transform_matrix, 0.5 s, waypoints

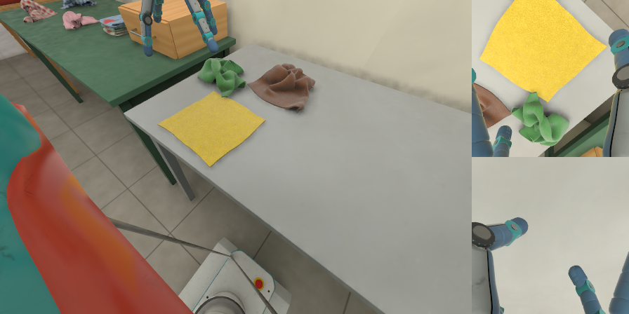R 399 -237 261, 0 0 -100, 62 78 0, 60, tips 0 -37 124, 96 0 109, 0 36 123, -92 0 112. L 368 351 259, 0 1 -100, -98 17 0, 126, tips 0 72 124, 95 0 109, 0 -72 123, -96 0 109. Base. Head 37 54. Camera 130 43 387, 47 35 -81, 60 -80 0
right matrix: -0.782 0.624 0.003 0.399 0.624 0.782 -0.003 -0.237 -0.005 -0.001 -1.000 0.261; gripper: 0.060; thumb: 0.000 -0.037 0.124; index: 0.096 0.000 0.109; middle: 0.000 0.036 0.123; ring: -0.092 0.000 0.112
left matrix: -0.173 -0.985 -0.001 0.368 -0.985 0.173 0.008 0.351 -0.008 0.003 -1.000 0.259; gripper: 0.126; thumb: 0.000 0.072 0.124; index: 0.095 0.000 0.109; middle: 0.000 -0.072 0.123; ring: -0.096 0.000 0.109
base: 0.000 0.000 0.000
head: 0.650 0.949

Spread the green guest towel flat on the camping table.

right matrix: -0.782 0.624 -0.001 0.404 0.624 0.782 -0.004 -0.237 -0.002 -0.004 -1.000 0.259; gripper: 0.059; index: 0.096 0.000 0.108; ring: -0.096 0.000 0.108
left matrix: -0.174 -0.985 -0.005 0.373 -0.985 0.174 0.006 0.350 -0.005 0.006 -1.000 0.257; thumb: 0.000 0.072 0.123; index: 0.097 0.000 0.108
base: 0.080 0.001 0.012
